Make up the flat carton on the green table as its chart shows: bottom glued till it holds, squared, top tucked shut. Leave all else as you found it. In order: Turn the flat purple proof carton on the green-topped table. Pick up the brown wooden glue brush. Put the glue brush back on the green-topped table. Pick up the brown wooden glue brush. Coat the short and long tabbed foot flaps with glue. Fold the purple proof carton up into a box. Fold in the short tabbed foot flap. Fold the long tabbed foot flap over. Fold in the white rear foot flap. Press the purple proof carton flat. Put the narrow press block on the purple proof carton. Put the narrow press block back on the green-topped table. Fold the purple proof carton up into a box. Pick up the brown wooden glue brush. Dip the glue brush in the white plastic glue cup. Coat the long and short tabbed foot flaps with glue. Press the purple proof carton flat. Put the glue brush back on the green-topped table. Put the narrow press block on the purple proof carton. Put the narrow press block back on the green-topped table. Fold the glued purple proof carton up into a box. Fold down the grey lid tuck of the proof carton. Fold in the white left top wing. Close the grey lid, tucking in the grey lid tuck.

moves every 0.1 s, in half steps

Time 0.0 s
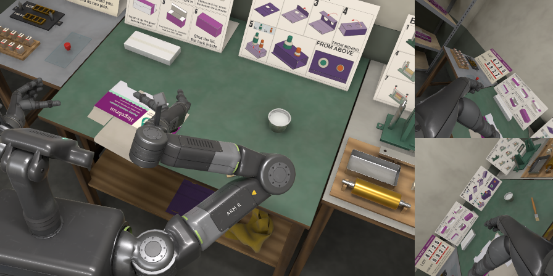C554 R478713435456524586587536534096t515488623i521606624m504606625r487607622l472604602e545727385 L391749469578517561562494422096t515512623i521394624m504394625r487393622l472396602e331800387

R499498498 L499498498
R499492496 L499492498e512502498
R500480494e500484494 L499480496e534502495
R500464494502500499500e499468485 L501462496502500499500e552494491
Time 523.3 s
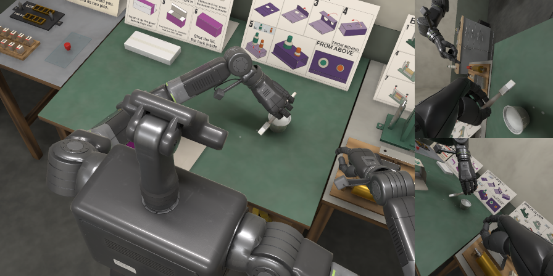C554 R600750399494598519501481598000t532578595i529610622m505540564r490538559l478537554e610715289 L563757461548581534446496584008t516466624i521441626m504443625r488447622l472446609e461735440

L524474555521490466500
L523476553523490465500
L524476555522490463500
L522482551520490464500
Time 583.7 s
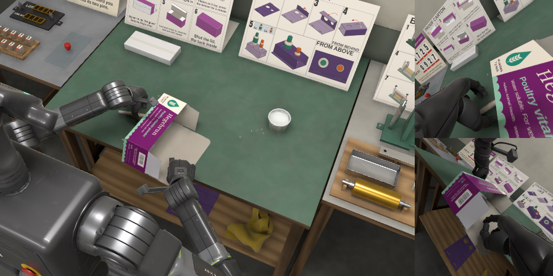C554 R485797422493598521501479598000t532578595i529610621m505540564r490538559l478537554e524758318 L453790484500600500479500402042t515481625i523424626m506423626r490460566l478461559e374758435

L497514499t500497500i500506500m500511500
L498512501t500497500i500505500m500505500
Lt500499499i500503499m500501499
L500502500t500494499i500505499m500502499r500500499l501499499
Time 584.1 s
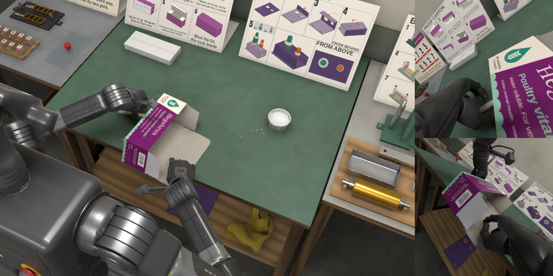C554 R485797422493598521501479598000t532578595i529610621m505540564r490538559l478537554e524758318 L453792484500600500479500402031t515477624i523431625m506430625r490460566l478461559e374759435

Ri500499501 Lt501489497i500507498m500505498r500500497l501499497
L499500498500502500500t501488498i500506499m500506499
L498500501t501491498r500500497l501500497
Ri499500500 Lt499507502i500495501m500497501r500500502l500500502e494496505
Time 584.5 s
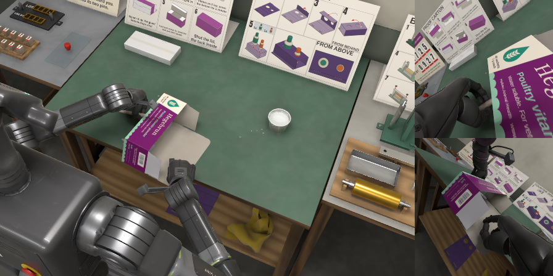C554 R485797422493598521501479598000t532578595i529610622m505540564r490538559l478537554e524758318 L453792484500600500478500402014t516465622i523438624m506436624r490460563l479460556e374759435

Lr500500502l500501502
Li501493501l500500502
Lr500500501l500500502
Lt500504501i500499501
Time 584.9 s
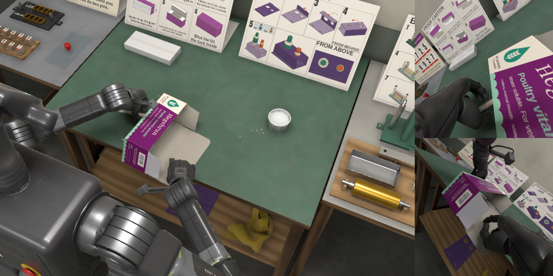C554 R485797422493598521501479598000t532578595i529611622m505540564r490538559l478537554e524758318 L453792484500600500478500402027t515473624i524431625m506432625r490460566l479461559e373758435

R500498500500500500500 L498500501i500501500l500500501
Ri500500499
L498500501
Ri500498500
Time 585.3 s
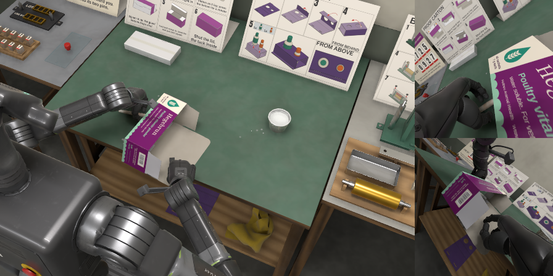C554 R485797422493598521501479598000t532578595i529611621m505540564r490538559l478537554e524758318 L453792484500600500478500402028t515475625i524432625m506432625r490460566l479461560e373758436

hold
Ri500497501
hold
Lt500501500
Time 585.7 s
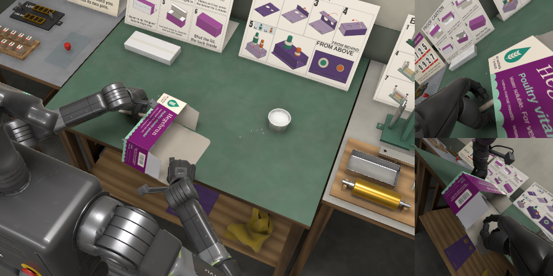C554 R485796422493598521501479598000t532578595i529609621m505540564r490538559l478537554e524758318 L453792484500600500478500402028t515475625i524432625m506432625r490460566l479461560e373758436

Ri499497501
R498500501
hold
hold
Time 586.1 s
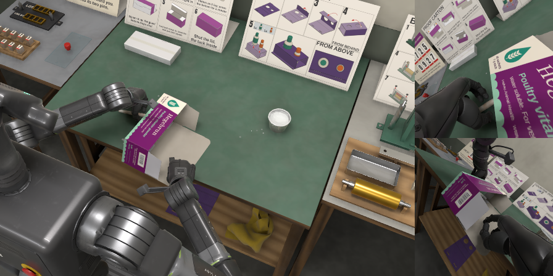C554 R485796422493598521501479598000t532578595i528609621m505540564r490538559l478537554e524758318 L453792484500600500478500402028t515475625i524432625m506432625r490460566l479461560e373758436

hold
Ri500498501
hold
hold
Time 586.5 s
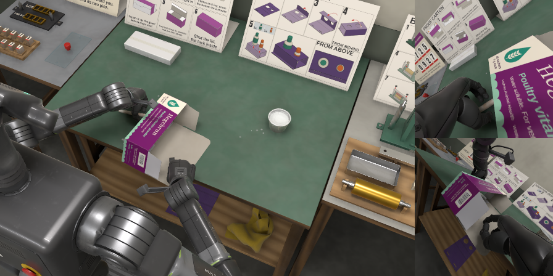C554 R485796422493597521501479598000t532578595i528609621m505540564r490538559l478537554e524758318 L453792484500600500478500402028t515475625i524432625m506432625r490460566l479461560e373758436

Ri500499501
hold
Ri500500501 Lt500501499
hold
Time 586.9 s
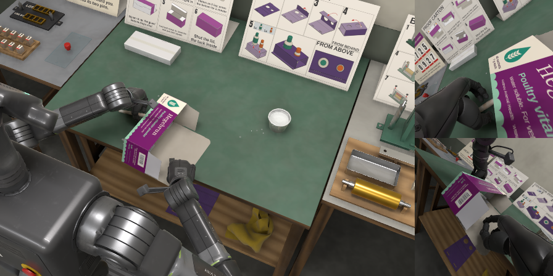C554 R485796422493597521501479598000t532578595i529609622m505540564r490538559l478537554e524758318 L453792484500600500478500402028t515475624i524432625m506432625r490460566l479461560e373758436

hold
Ri500501500 Lt500500501
Lt500499501
Ri501501499
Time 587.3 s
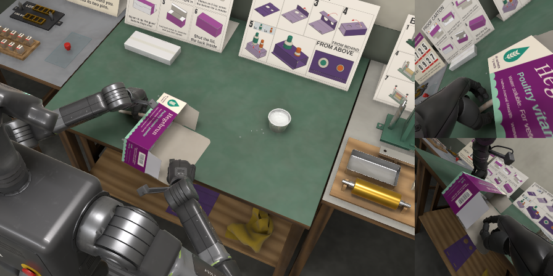C554 R485796422493597521501479598000t532578595i529611622m505540564r490538559l478537554e524758318 L453792484500600500478500402029t515476625i524432625m506432625r490460566l479461560e373758435

Ri500499500
Ri500500499 Lt500499500
hold
hold
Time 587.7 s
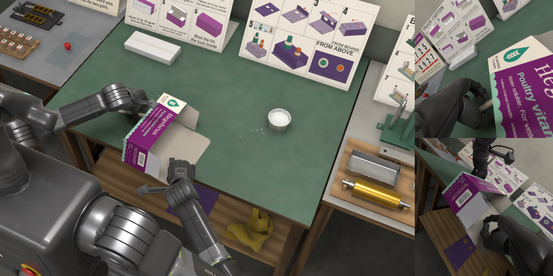C554 R485797422493598521501479598000t532578595i529611621m505540564r490538559l478537554e524758318 L453792484500600500478500402029t515476625i524432625m506432625r490460566l479461560e373758436

Ri500498500
hold
Lt500498499
Ri500497501
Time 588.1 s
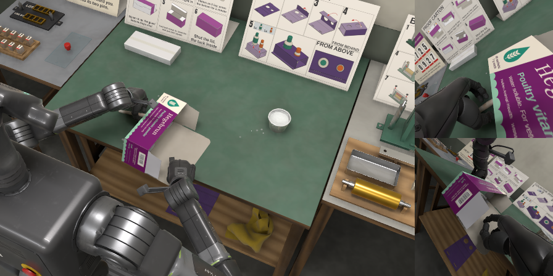C554 R485797422493598521501479598000t532578595i529610621m505540564r490538559l478537554e524758318 L453792484500600500478500402028t515474624i524432625m506432625r490460566l479461560e373758436

hold
hold
Ri500497501 Lt500501500
Lt500501501
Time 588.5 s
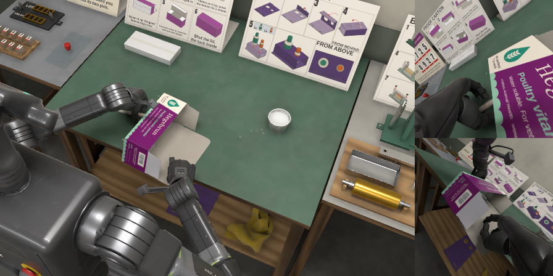C554 R485797422493598521501479598000t532578595i529609621m505540564r490538559l478537554e524758318 L453792484500600500478500402027t515474624i524432625m506432625r490460566l479461560e373758435

hold
Ri499497502
Lt500501500
Ri499498501
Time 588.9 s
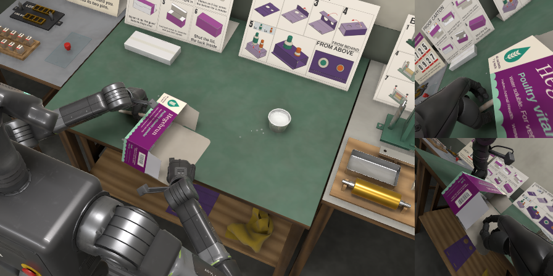C554 R485796422493597521501479598000t532578595i529609622m505540564r490538559l478537554e524758318 L453792484500600500478500402027t515474624i524432625m506432625r490460566l479461560e373758436

Ri500499500
hold
hold
Ri500500501 Lt500502500
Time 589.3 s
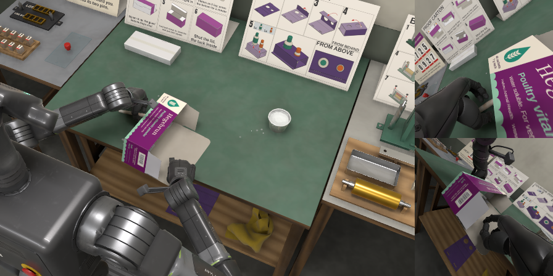C554 R485797422493598521501479598000t532578595i529609621m505540564r490538559l478537554e524758318 L453792484500600500478500402027t515474624i524432625m506432625r490460566l479461560e373758436

hold
hold
Ri499499500
Ri499498500
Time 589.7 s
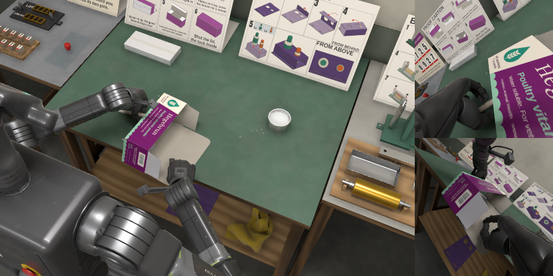C554 R485796422493597521501479598000t532578595i529610622m505540564r490538559l478537554e524758318 L453792484500600500478500402028t515475624i524432625m506432625r490460566l479461560e373758435

hold
Ri499500500
Lt500500501
hold
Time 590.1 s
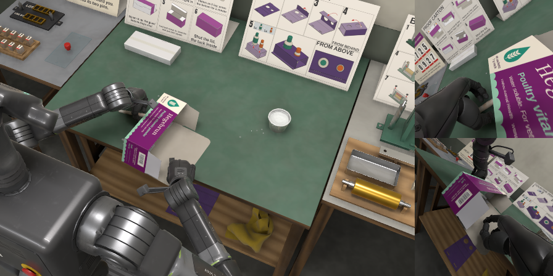C554 R485797422493598521501479598000t532578595i528610621m505540564r490538559l478537554e524758318 L453792484500600500478500402028t515475625i524432625m506432625r490460566l479461560e373758435

Ri500499500
hold
hold
hold
